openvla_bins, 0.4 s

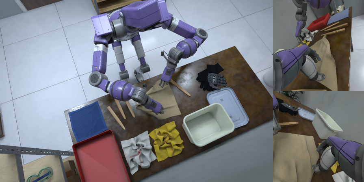R 119 117 1151, 2 36 93, 92 36 -16, 51, tips 15 14 124, 23 80 125, 6 80 125, -10 40 66. L 186 -69 1230, 0 37 93, 39 -86 34, 49, tips 15 -15 124, 24 -79 125, 7 -79 126, -10 -40 66. Base. Camera 1200, 0 -35 -94

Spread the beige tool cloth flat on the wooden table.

175 126 141 128 130 132 134 128 128 128 128 128 128 128 128 128 128 128 128 129 121 142 127 130 132 130 128 128 128 128 128 128 128 128 128 128 128 128 128 128 128
